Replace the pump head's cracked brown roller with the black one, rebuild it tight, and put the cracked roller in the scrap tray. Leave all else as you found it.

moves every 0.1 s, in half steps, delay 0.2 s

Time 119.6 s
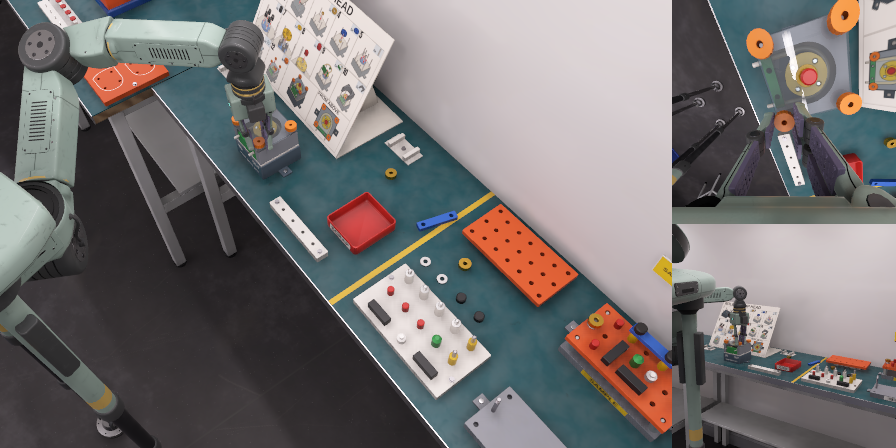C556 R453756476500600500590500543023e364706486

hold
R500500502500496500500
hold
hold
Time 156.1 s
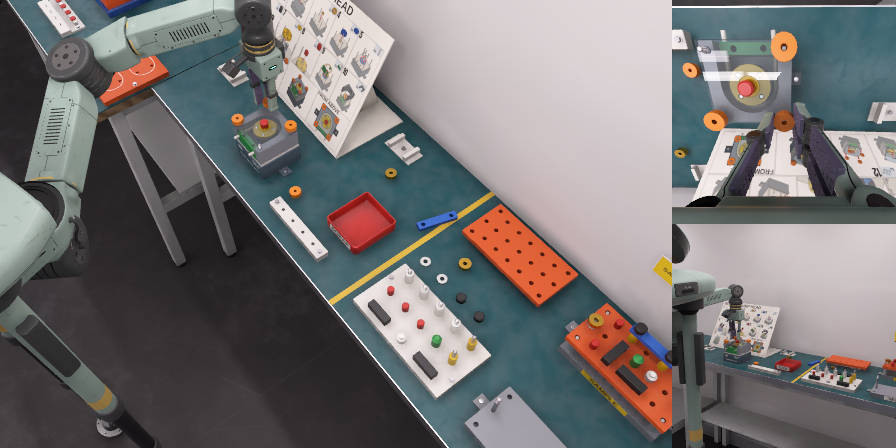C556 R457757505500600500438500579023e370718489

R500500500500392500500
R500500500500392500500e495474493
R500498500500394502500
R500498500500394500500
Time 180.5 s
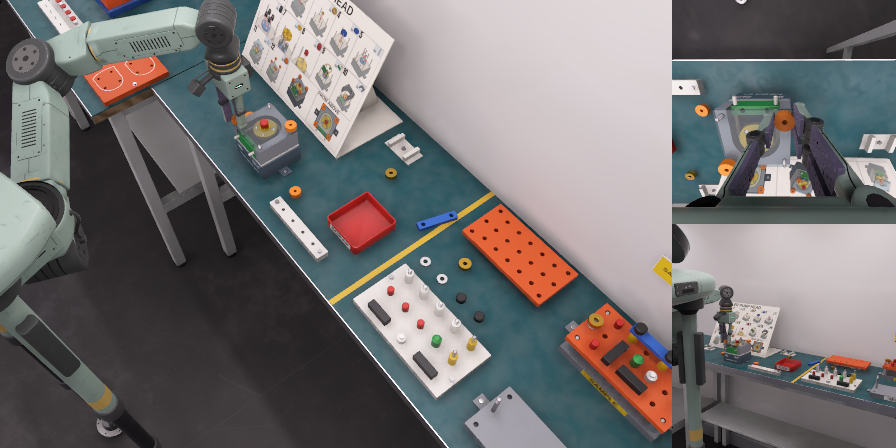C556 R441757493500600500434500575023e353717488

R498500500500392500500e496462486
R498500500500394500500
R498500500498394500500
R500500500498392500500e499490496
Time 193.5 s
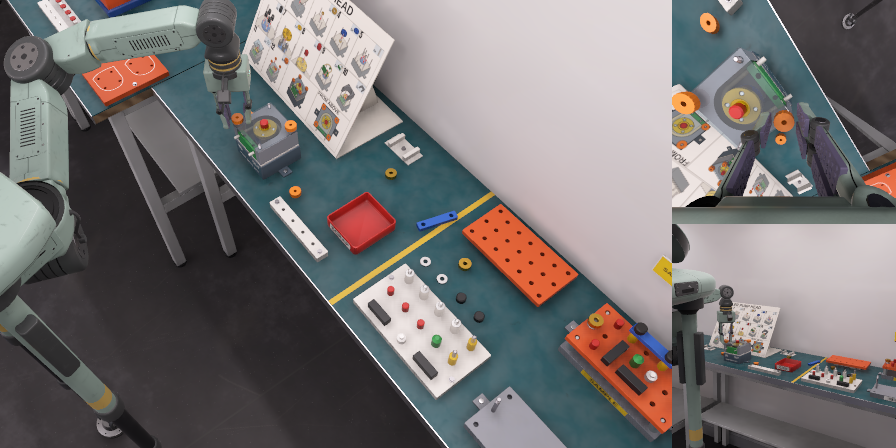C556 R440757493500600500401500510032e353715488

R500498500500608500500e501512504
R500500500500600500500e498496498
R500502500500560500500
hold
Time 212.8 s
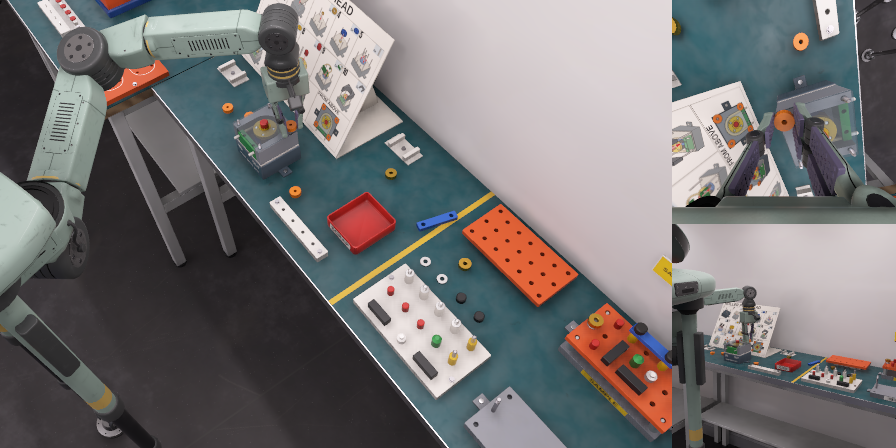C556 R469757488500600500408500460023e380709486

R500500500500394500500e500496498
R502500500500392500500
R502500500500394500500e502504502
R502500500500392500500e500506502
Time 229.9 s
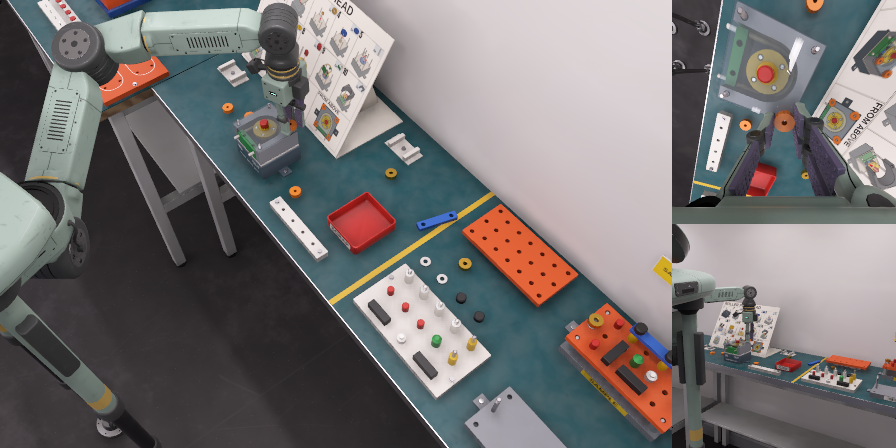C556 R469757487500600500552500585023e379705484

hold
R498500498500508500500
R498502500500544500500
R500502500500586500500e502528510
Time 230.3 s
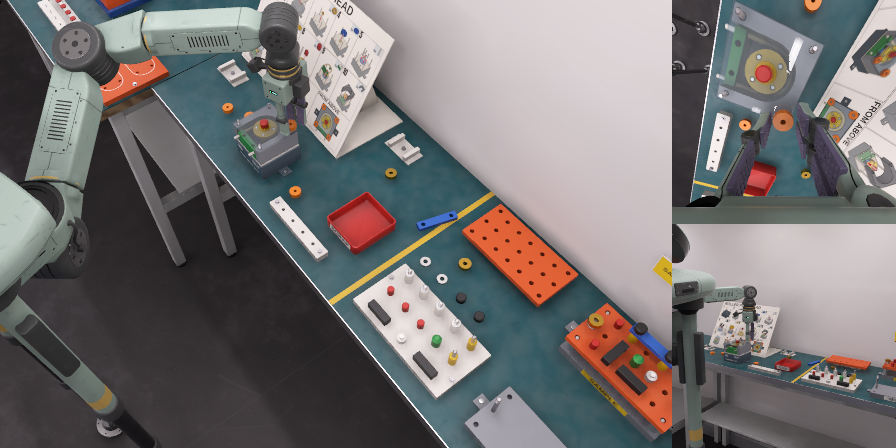C556 R469756488500600500554500584032e380705484

R502500500500604500500
R500500500500606500500
R500500500500604500500
R500500500500604500500
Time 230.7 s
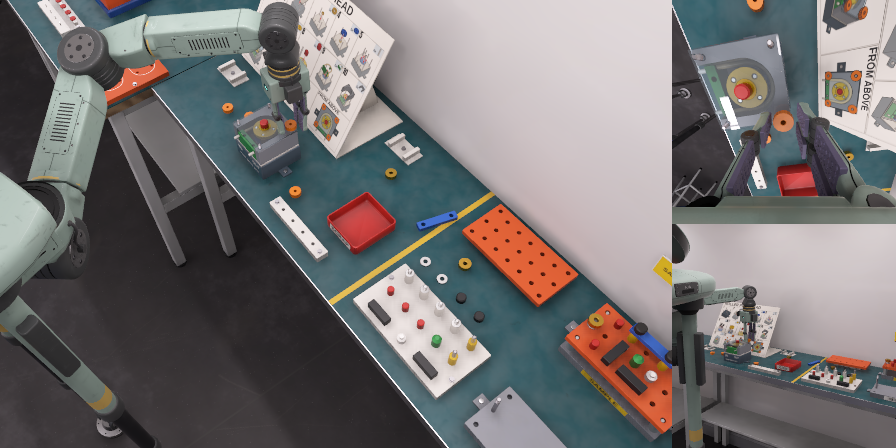C556 R469756488500600500594500535032e380709486

R500502500500606500500
R500500500500608500500
R500500500502608500500
R500500500500606500500e498500500
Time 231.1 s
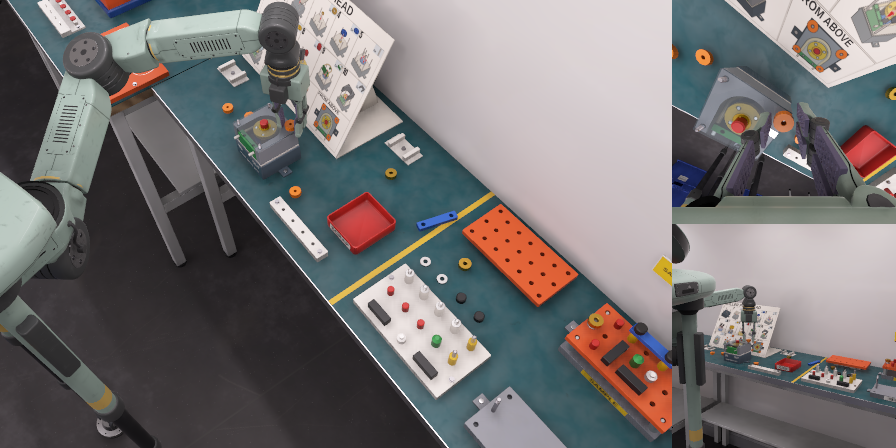C556 R469756488500600499590500457032e381713487

R500500500500608500500
R500500500500606500500
R500500500500604500500e500508502
R500500500500604500500e495486497
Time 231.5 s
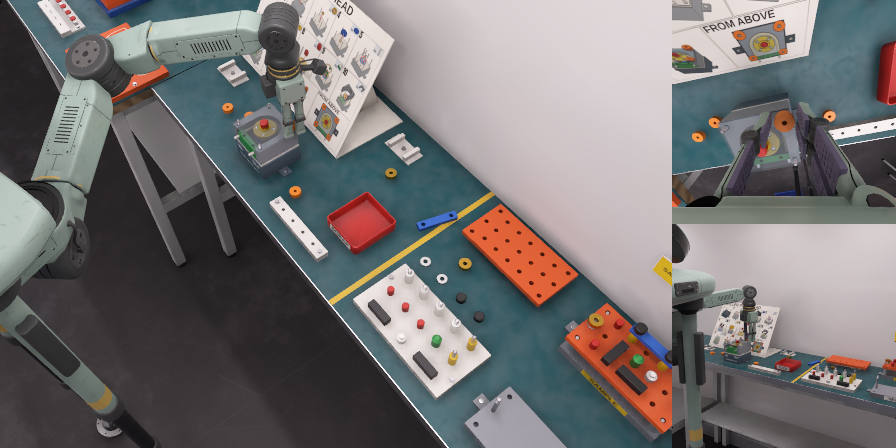C556 R469756488500600500529500404032e381715488

R500500500500606500500
R500500500500608500500
R500500500500608500500e498500500
R500500500500608500500e495488497
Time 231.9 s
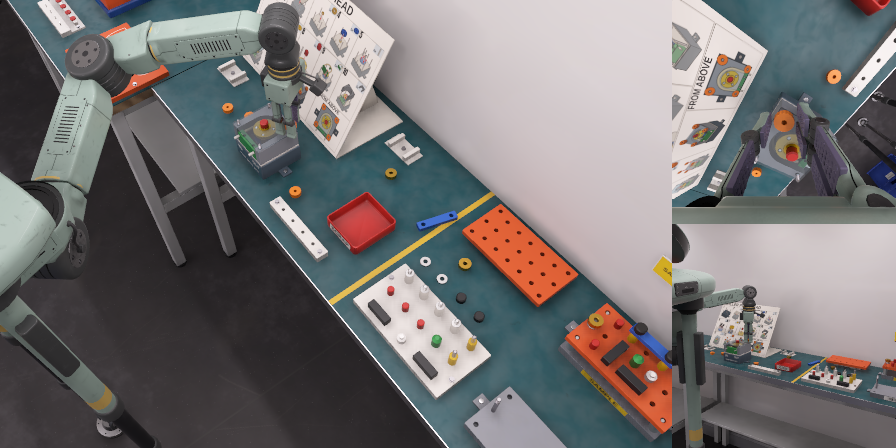C556 R469756488500600500452500412032e381715488

R500500500500606500500
R500500500500608500500
R500500500500606500500e498494498
R500500500500608500500
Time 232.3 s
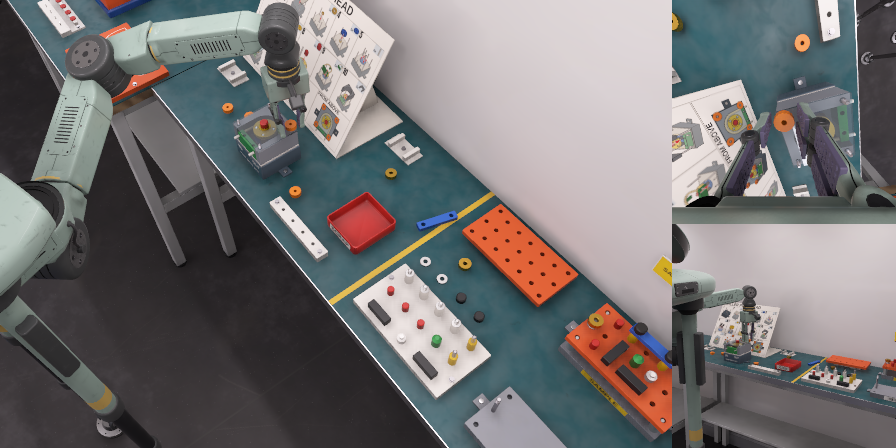C556 R469756488500600500403500475032e381715488

R500500500500604500500
R500502500500606500500e500506502
R500500500500608500500e497484496
R500498500500602500500
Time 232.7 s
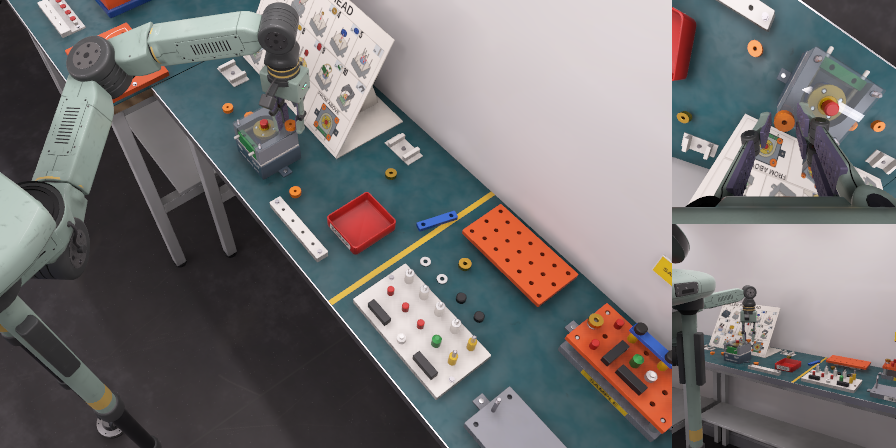C556 R469757488500600500415500553032e381716488

R500500500500562500500
R500502500500520500500
R500500500
R500500500500500500500
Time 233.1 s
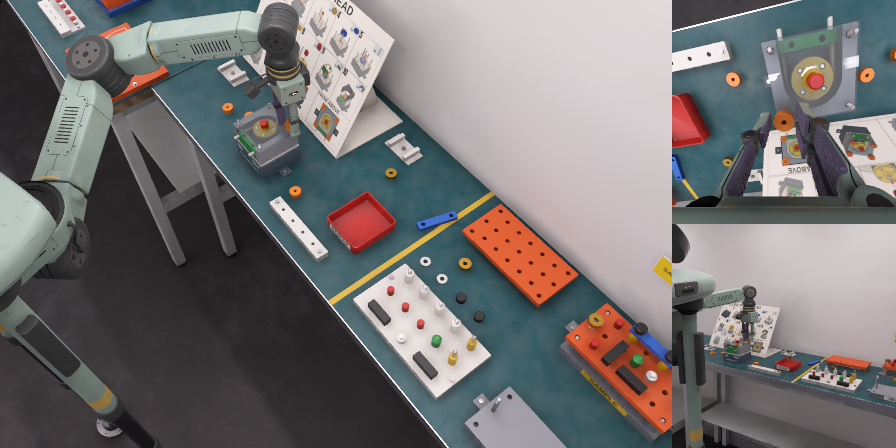C556 R469757488500600500459500591032e381716488

hold
R500500500500500500482
hold
hold
hold
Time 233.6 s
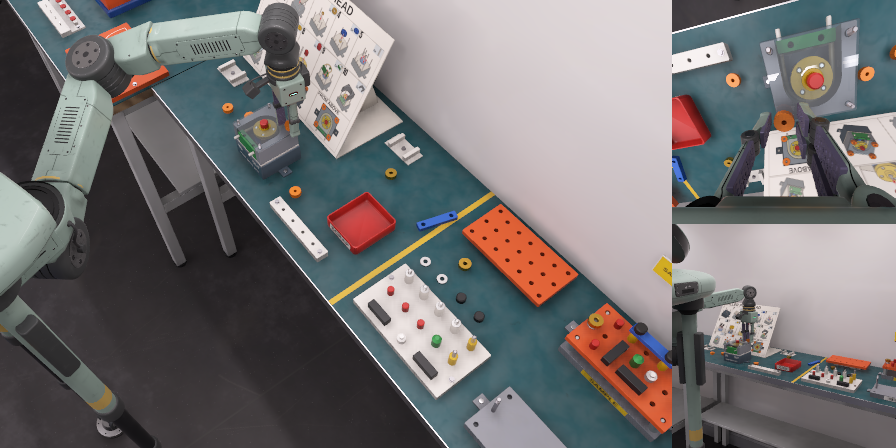C556 R469757488500600500459500591031e381716488

hold
hold
hold
hold
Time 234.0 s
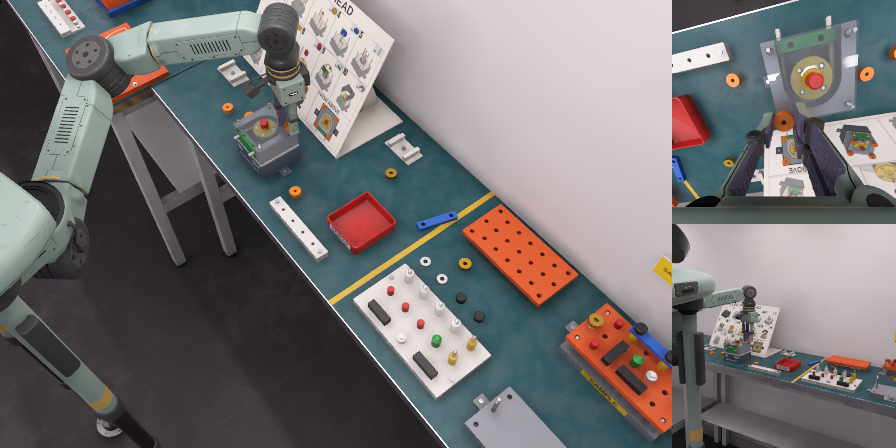C556 R469757488500600500459500591024e381716488

R500500500500492500500
R500500500500454500500
R500500500500414500500
R500500500500398500500
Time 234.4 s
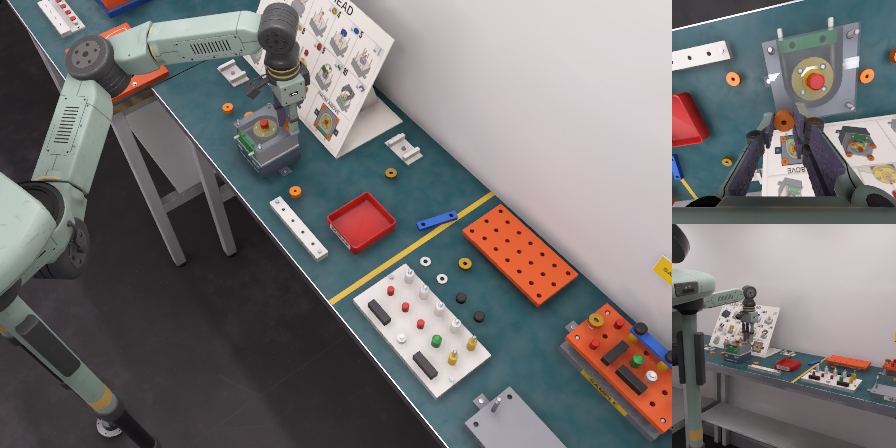C556 R469757488500600500452500588023e381716488

R500500500500394500500
R500500500500392500500
R500500500500392500500e496470490
R500500500500394500500
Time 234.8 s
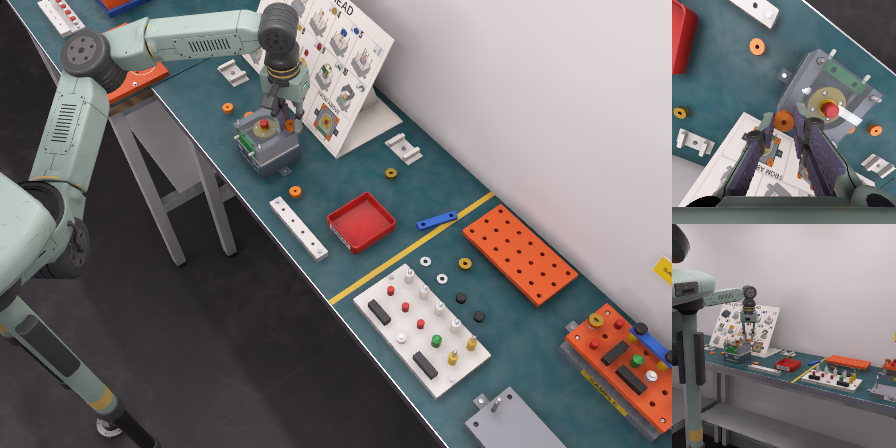C556 R469757488500600500405500530023e380712487

R500500500500392500500
R500500500500394500500e499492496
R500500500500392500500e500502500
R500500500500394500500
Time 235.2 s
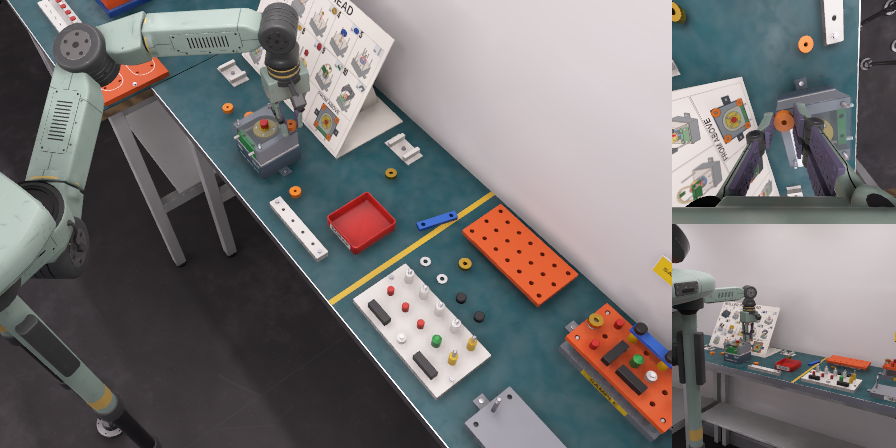C556 R469756488500600500413500451023e380706485

R500500500500392500500e500502502
R500500500500394500500
R500500500500394500500e500496498
R500500500500392500500e500508502
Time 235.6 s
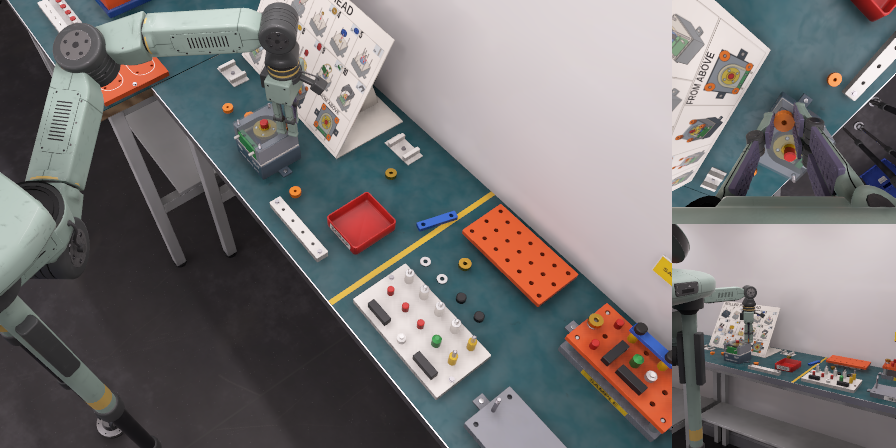C556 R469756488500600500476500403023e380706485

R500500500500394500500
R500500500500394500500e500498500
R500500500500394500500e501506504
R500500500500394500500
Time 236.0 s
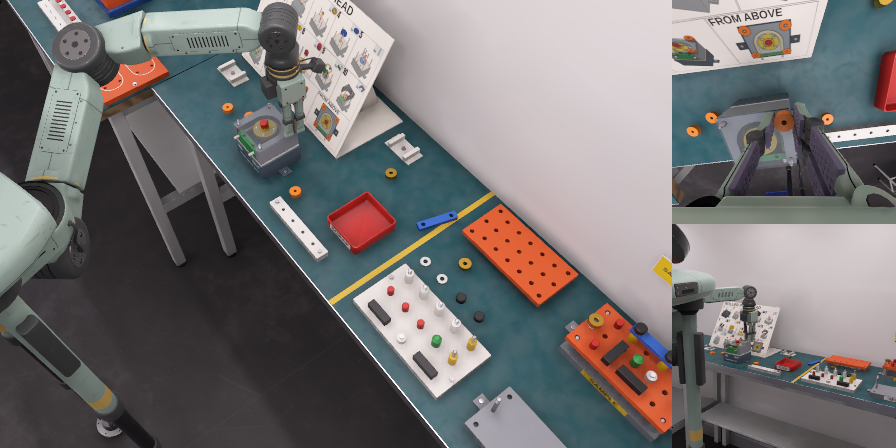C556 R469756488500600500554500416023e379705484

R500500500500394500500e500502500
R500500500500392500500
R500500500500394500500e500496498
R500500500500394500500e501508504
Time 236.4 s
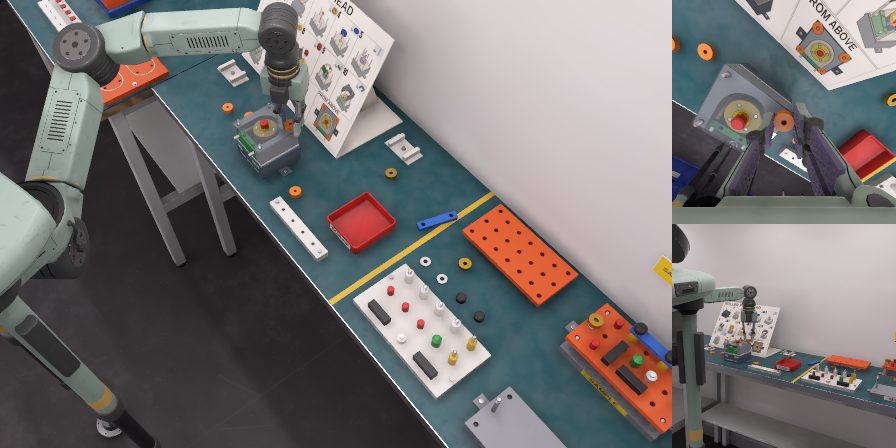C556 R469756488500600500598500483023e379705485

R500500500500392500500
R500500500500394500500e499490496
R500500500500402500500e502506502
R500500500500440500500
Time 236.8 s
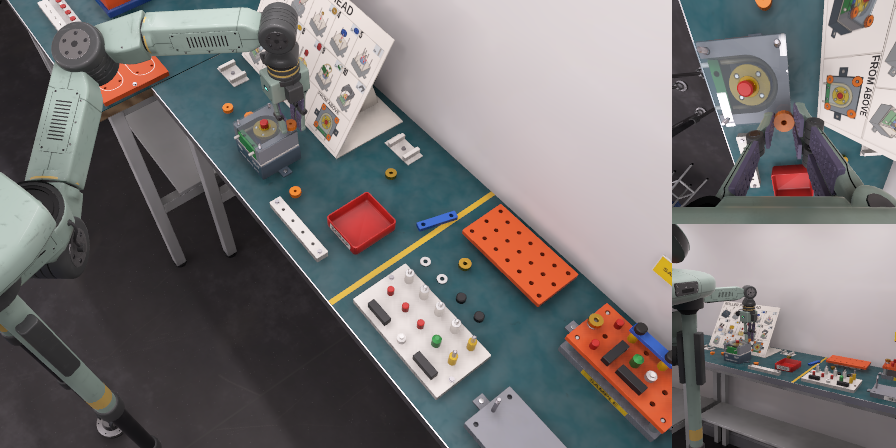C556 R469756488500600500580500560023e379705484

R500500500500480500500
R500500500500496500500
hold
R500500500500500500510
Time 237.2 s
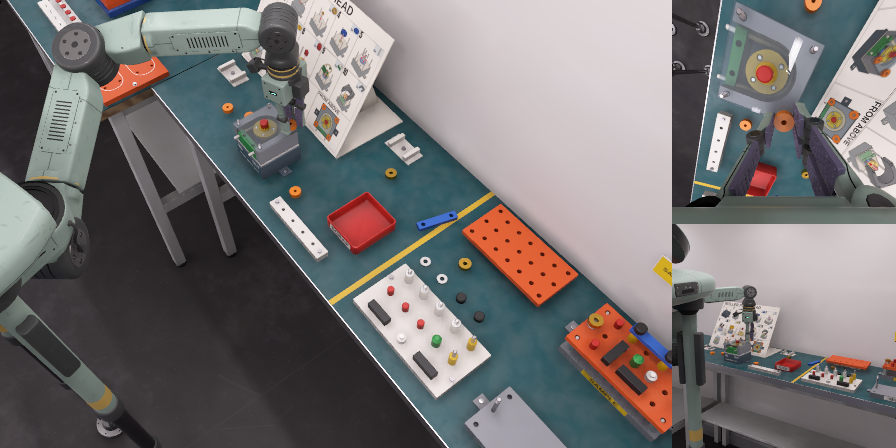C556 R469756488500600500553500585023e379705484

R500500500500500500509
hold
hold
R500500500500508500500
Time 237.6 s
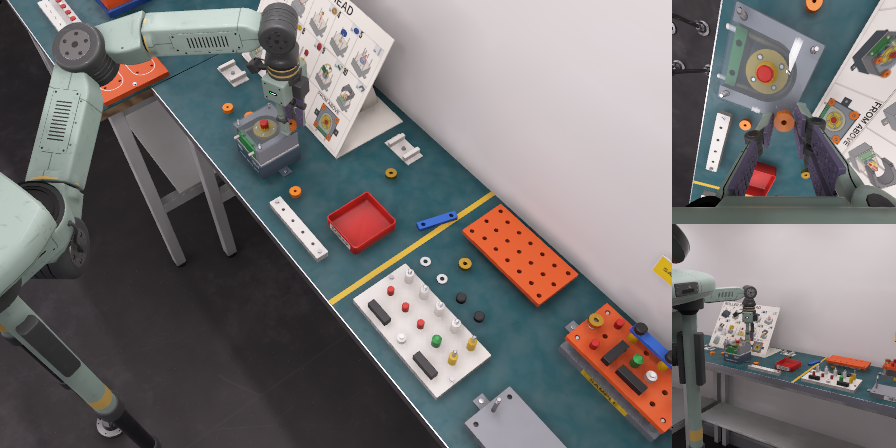C556 R469756488500600500553500585030e379705484

R500500500500546500500
R500500500500586500500
R500500500500604500500
R500500500500606500500e506530511
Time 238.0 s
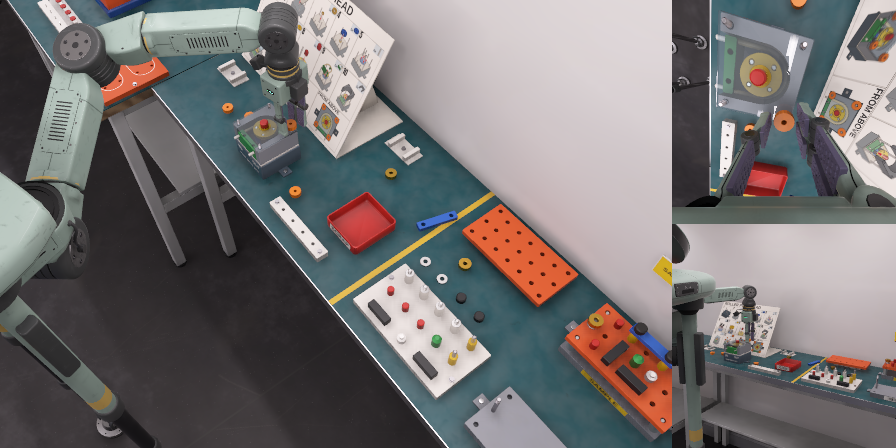C556 R469756488500600500571500570032e379706485

R500500500500608500500
R502502500500608500500
R500502500500606500500
R500500500500608500500
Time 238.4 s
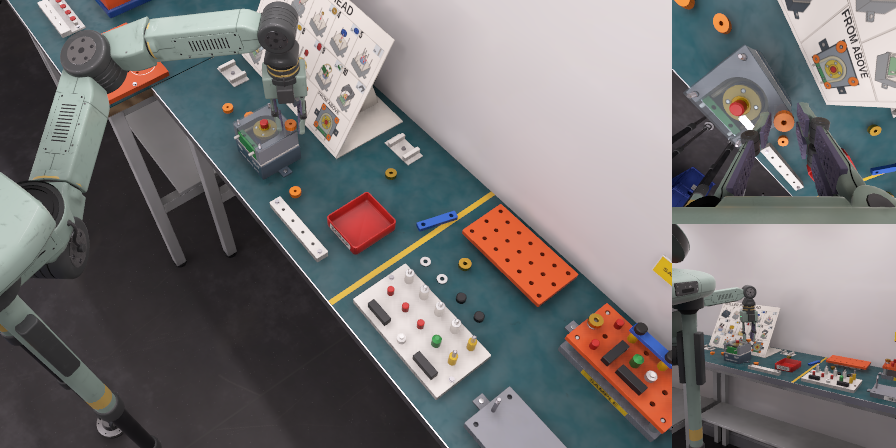C556 R469756488500600500600500497032e380712487

R500500500502608500500
R500500500500608500500e500494498
R500500500500606500500
R500498500500606500500
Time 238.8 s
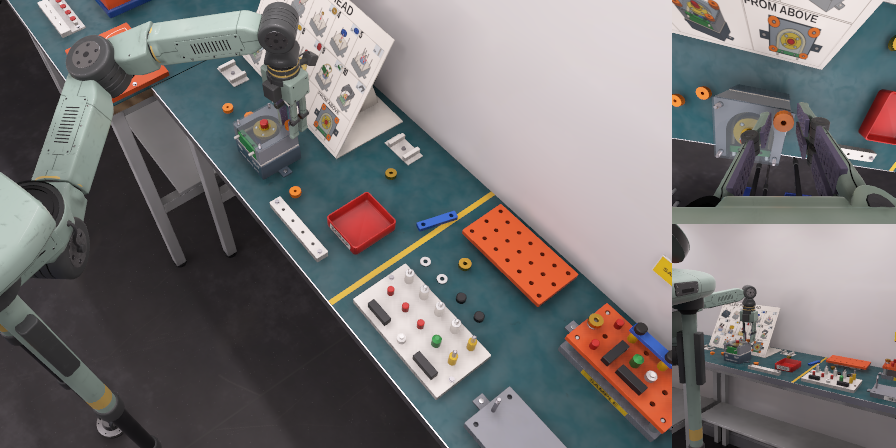C556 R469756487500600500565500424032e381716488

R500500500500608500500e500500500
R500502502500606500500e495488497
R500500500500606500500
R500500500500608500500
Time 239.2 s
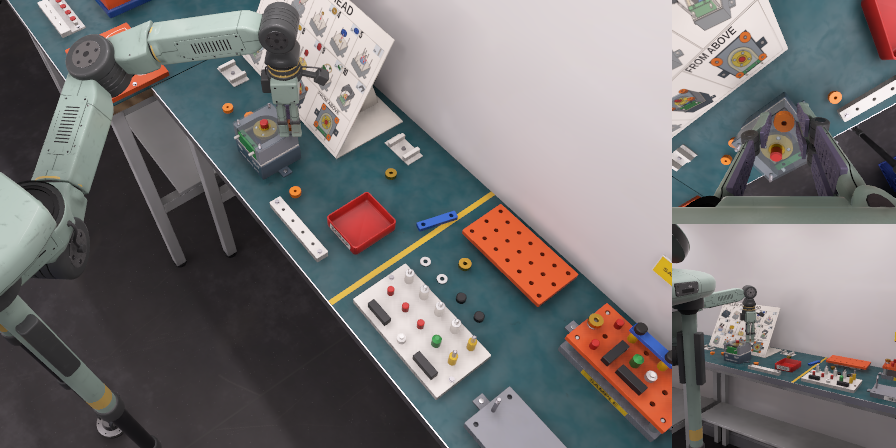C556 R469756488500600500490500400032e381715488

R500500500500608498500e498496500
R500500500500606500500
R500498500500604500500
R502502500500608500500e502508502
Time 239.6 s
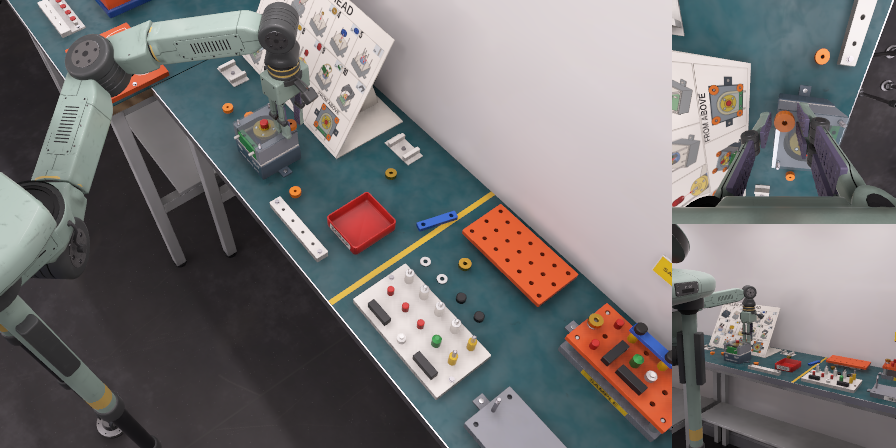C556 R469756488500600500421500439032e381715488

R500502500500606500500e495488497
R498498500500606500500
R498498500500608500500
R500502500500606500500e500498500
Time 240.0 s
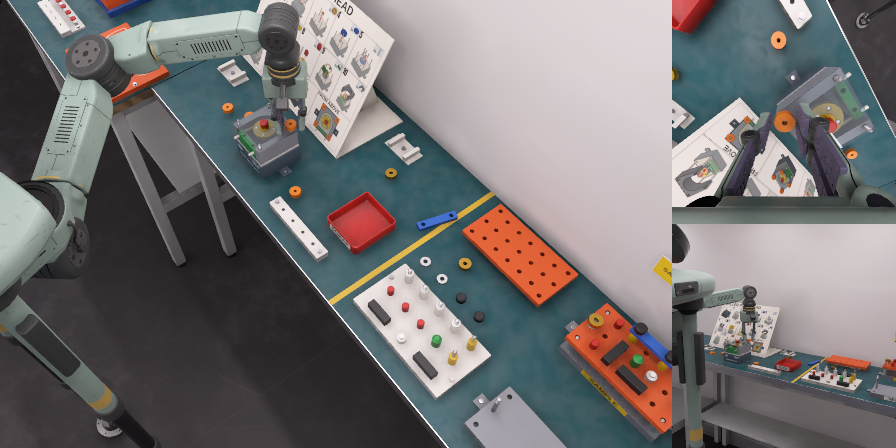C556 R469756488500600500401500516032e381715488

R500502500500606500500e497486496
R500498500500600500500
R500500500500562500500
R502500500500522500500
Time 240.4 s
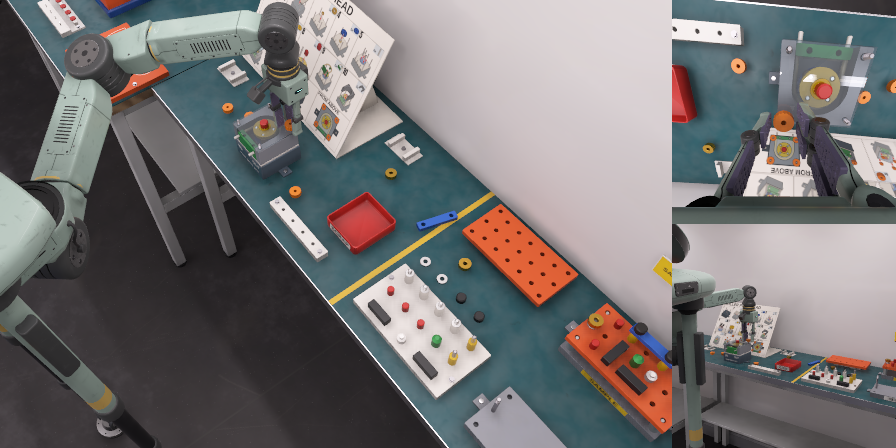C556 R469756488500600500443500582032e381715488

hold
R500500500
R500500500500500500482
hold
R500500500
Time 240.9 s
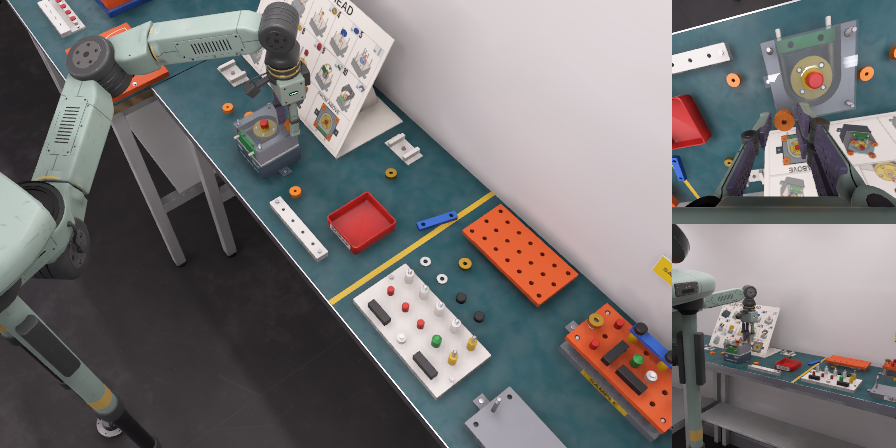C556 R469756488500600500459500591032e381716488

hold
hold
hold
hold
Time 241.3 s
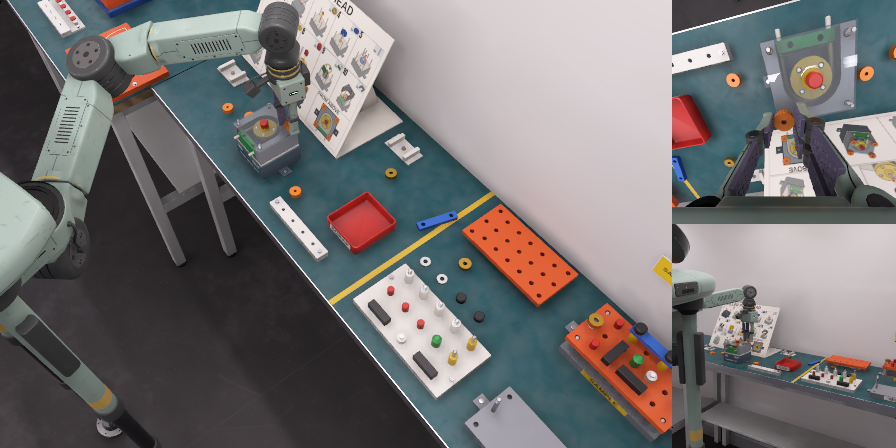C556 R469756488500600500460500591024e381716488

hold
R500500500500492500500
R500500500500454500500
R500500500500414500500
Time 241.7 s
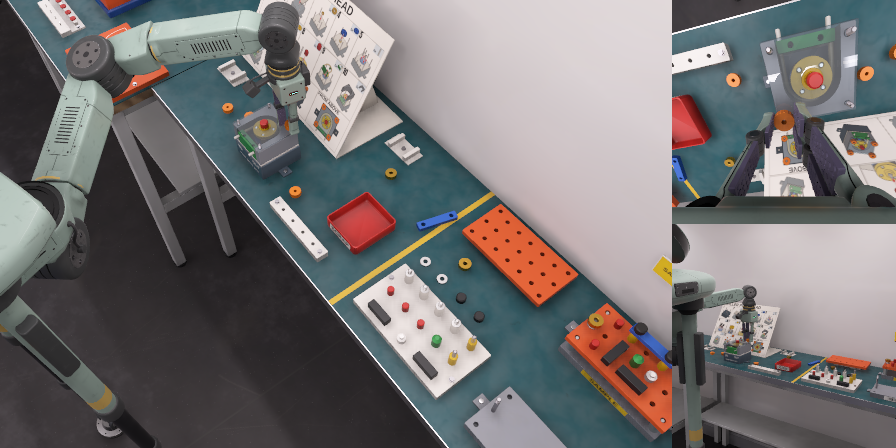C556 R469756488500600500460500591024e381716488

R500500500500398500500
R500500500500394500500
R500500500500392500500
R500500500500394500500
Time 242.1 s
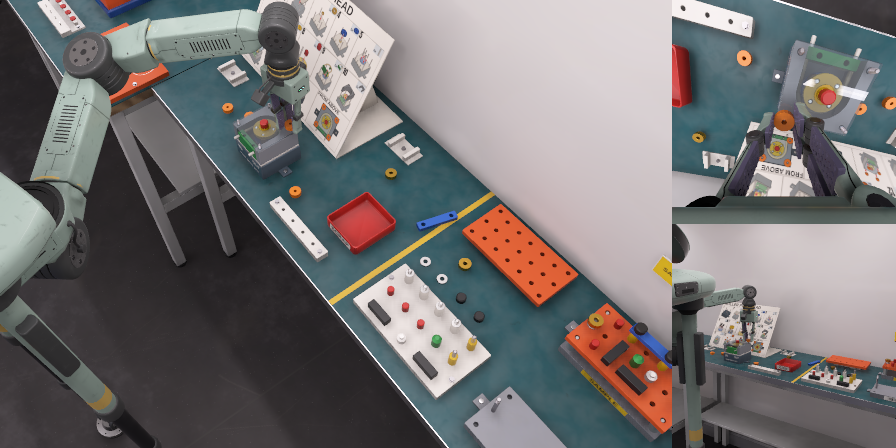C556 R469756488500600500418500557024e381713487

R500500500500394500500
R500498500500396500500
R500498500500394500500
R500498500500392500500e500492498
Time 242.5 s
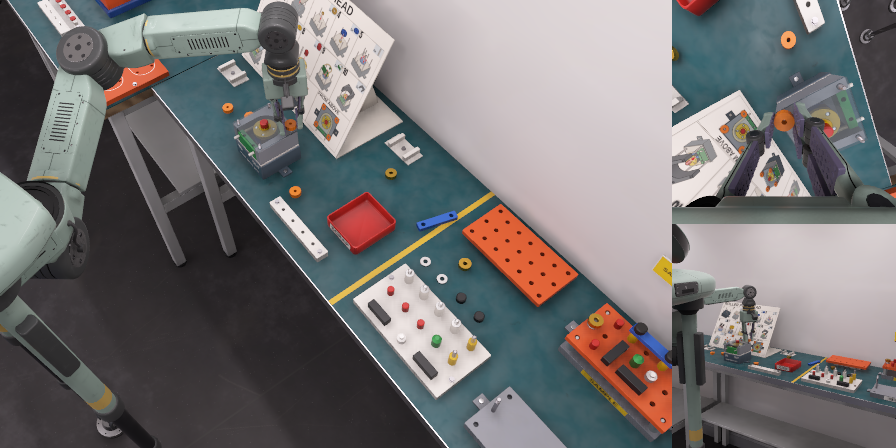C556 R469756488500600500402500479024e380708486

R500498500500394500500
R502498500500394500500e502500500
R502498500500394500500e502506502
R502498500500394500500
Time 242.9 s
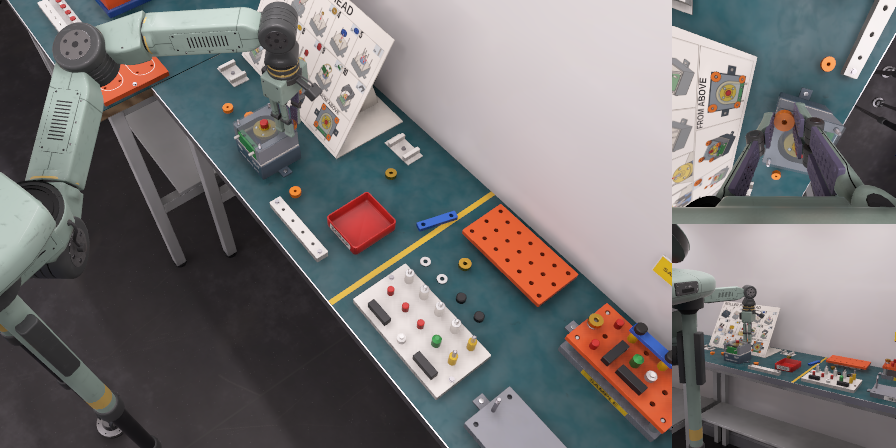C556 R469756488500600500448500414024e379705484

R502498500500394500500e500502500
R502498500500392500500
R502496500500392500500e500496498
R502496500500392498500e498506502
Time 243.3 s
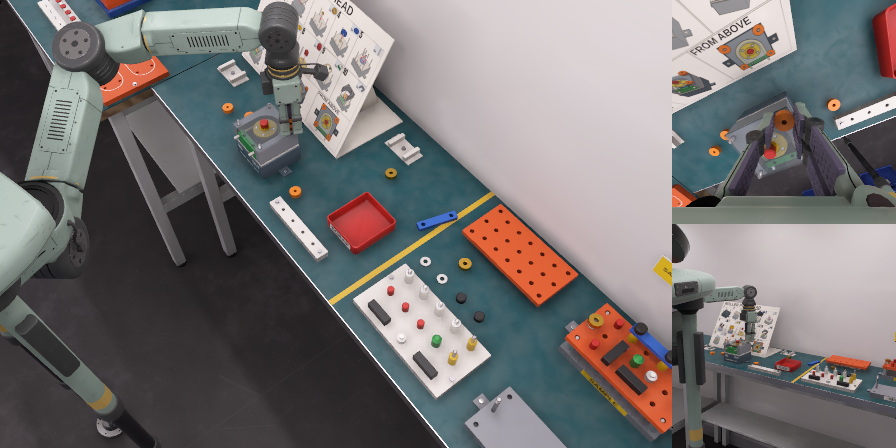C556 R469756488500600500526500403023e380705485

R502496500502394500500
R502496500502392500500e500504502
R502496500502392500500
R500496500500394500500e500494498
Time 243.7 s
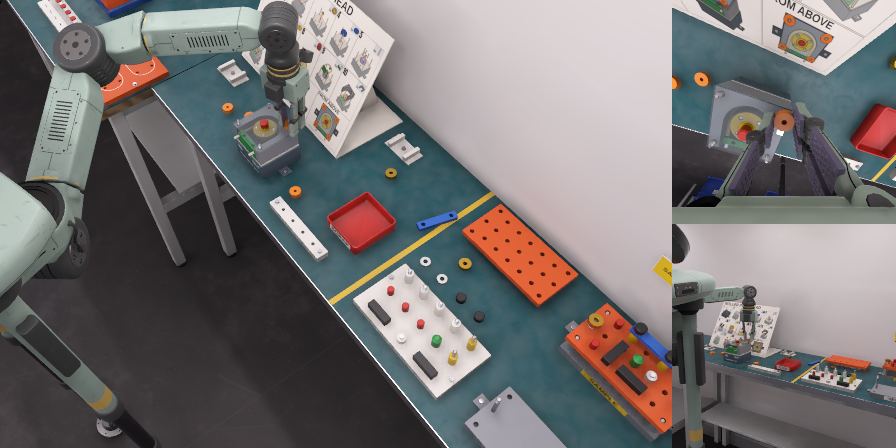C556 R469756488500600500588500453023e380705484

R500498500500392500500e500506502
R500500502500394500500
R500500502500396500500
R500498500500402500500e497490496
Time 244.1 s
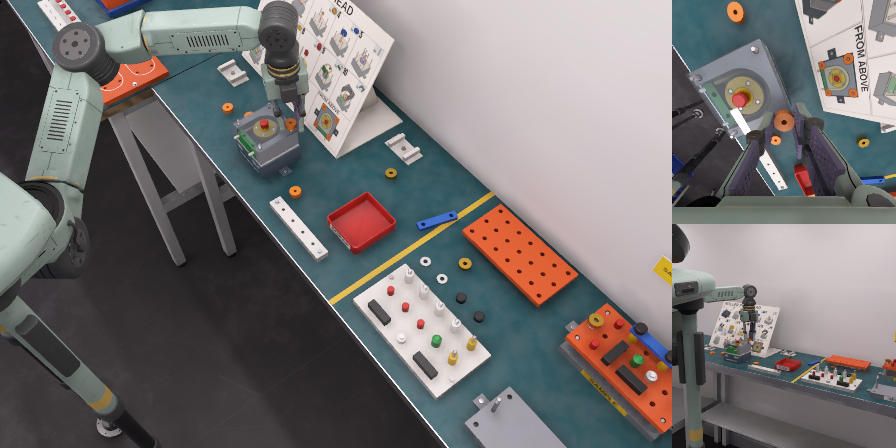C556 R469755487500600500594500533023e380705485

R500500500500438500500
R500502500500478500500
R500500500500496500500
hold
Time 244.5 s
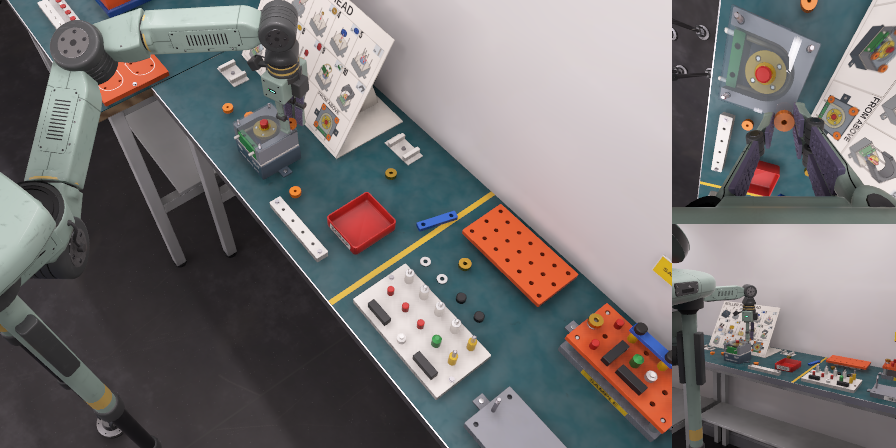C556 R469755488500600500554500584023e379703484

R500496500500500500508
R500480500
R502464498500506500500
R509458482500536500500
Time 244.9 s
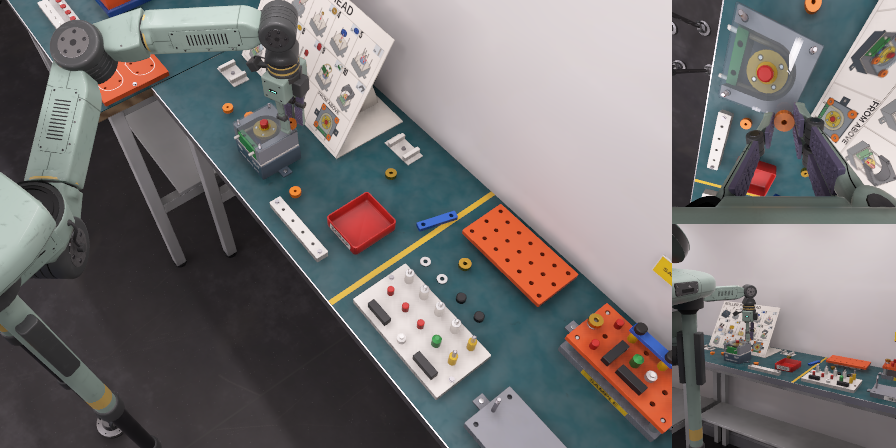C556 R469755488500600500553500585024e379703484

R518464463500570500500
R528484445500590500500e535516500
R534504434500600500500e541528503
R530528445500602500500
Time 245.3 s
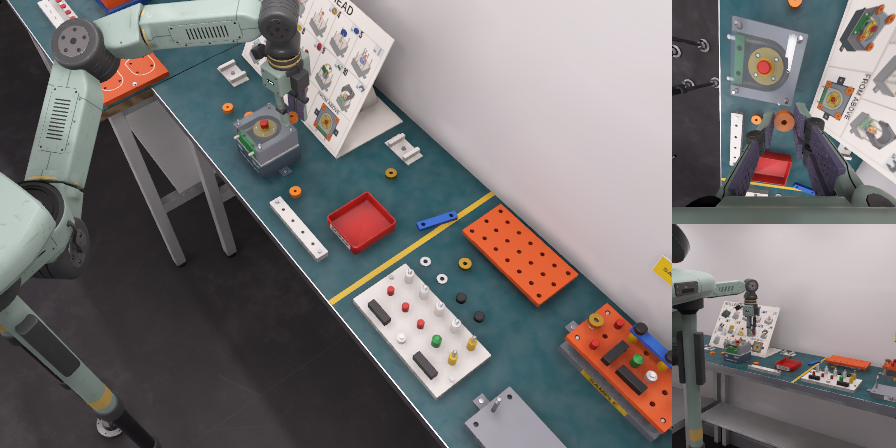C556 R471747484500600500574500568024e382701482

R520548460500606500500
R511568480500604500500
R505584493500604498500
R500588498500604498500
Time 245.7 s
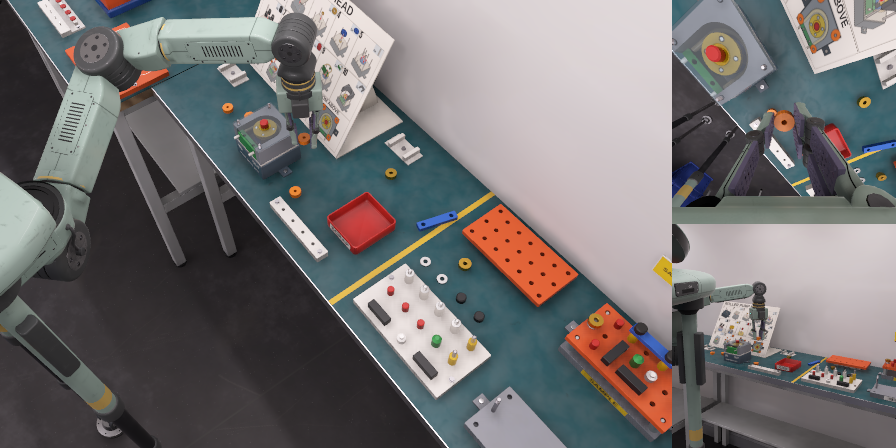C556 R477752472500600500600500496024e390708484

R500584500500596500500
R500576500500564500500
R500562500500528500500
R498538500500508500500
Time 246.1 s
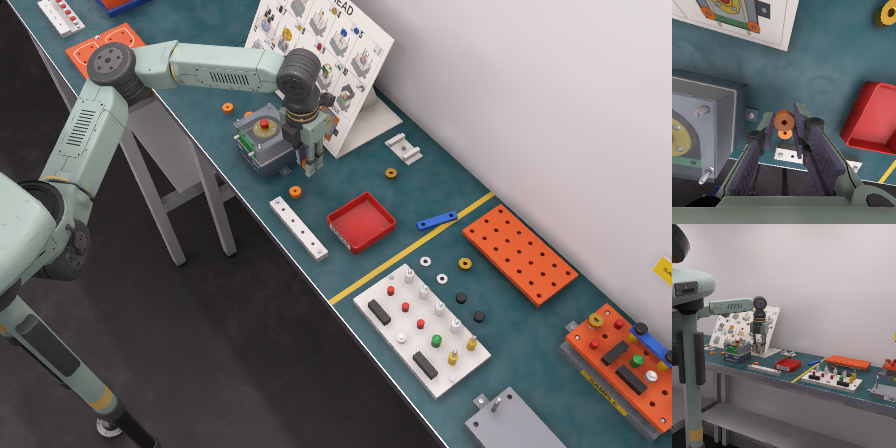C556 R478771471500600500569500428024e390721487

R500524500
R500512500
hold
hold
